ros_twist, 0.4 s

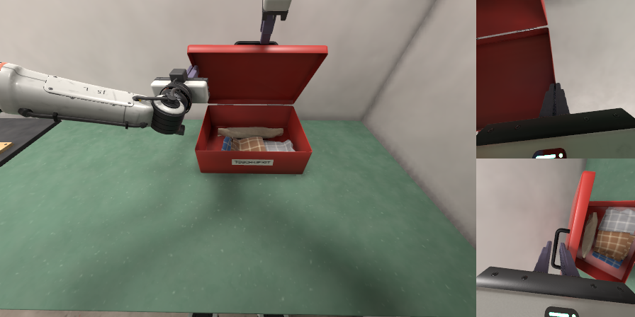R 702 -72 1196, 70 -1 -71, -71 2 -70, 21. L 705 137 1101, 100 -2 0, 2 100 0, 3. Base. Head 0 46. Camera 150 0 1281, 70 0 -72, 0 -100 0

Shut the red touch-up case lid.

right_twist: {linear: {x: 0.018, y: -0.001, z: -0.019}, angular: {x: 0.00, y: 0.00, z: 0.00}}
right_gripper: {position: 0.021}
left_twist: {linear: {x: 0.000, y: 0.000, z: 0.000}, angular: {x: 0.00, y: 0.00, z: 0.00}}
left_gripper: {position: 0.004}
cmd_vel: {linear: {x: 0.000, y: 0.000}, angular: {z: 0.000}}
head: {pan: 0.00, tilt: 0.00}
